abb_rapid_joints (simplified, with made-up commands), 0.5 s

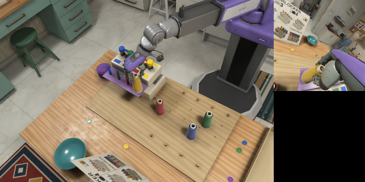R joints 16 101 202 -8 -64 13, 817 -218 254, 0 0 -100, 89 -46 0, 28, tips 15 24 122, 24 67 123, 6 68 122, -8 29 65, -17 31 56. Torso joints 693. Base. Camera 1230 266 1037, -37 -45 -81, -65 75 -11
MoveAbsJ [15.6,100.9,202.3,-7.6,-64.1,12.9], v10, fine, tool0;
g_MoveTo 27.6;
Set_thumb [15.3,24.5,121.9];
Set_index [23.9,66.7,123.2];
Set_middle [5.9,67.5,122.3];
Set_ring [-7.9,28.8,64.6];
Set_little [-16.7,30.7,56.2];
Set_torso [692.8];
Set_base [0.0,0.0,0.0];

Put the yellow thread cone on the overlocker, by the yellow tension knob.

MoveAbsJ [15.7,100.8,201.5,-7.6,-63.9,12.9], v10, fine, tool0;
g_MoveTo 31.9;
Set_thumb [14.9,22.3,121.8];
Set_index [24.0,69.2,123.3];
Set_middle [5.9,69.9,122.4];
Set_ring [-8.0,28.8,65.5];
Set_little [-15.9,30.7,56.1];
Set_base [0.0,0.2,0.0];
